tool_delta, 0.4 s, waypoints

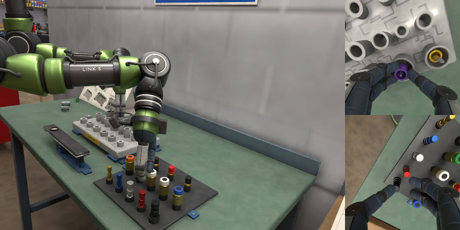R -41 319 520, 0 100 0, 7 0 100, 23, tips 0 -20 145, 12 19 146, -12 19 146. L -202 355 1041, 3 100 -7, -30 7 95, 13, tips 0 15 146, 12 -15 147, -12 -14 147. Base. Camera 440, 3 32 95, 100 -9 0

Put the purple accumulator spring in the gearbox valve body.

R500500500500500500501t500500500i500500500m500500500 L500500500500500500504t500503500i500497500m500496500 B500500500
